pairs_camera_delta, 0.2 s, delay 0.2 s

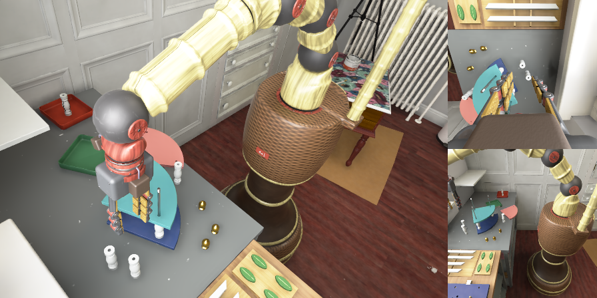R -201 149 661, -16 72 68, -63 46 -63, 46. Base. Camera 1628, 14 -70 -70

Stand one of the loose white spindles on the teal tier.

position x=-16 y=+72 z=+65 rotation rx=+1.2 ry=+1.1 rz=-0.9 | base forward=+0 left=+0 turn_left=+0.0
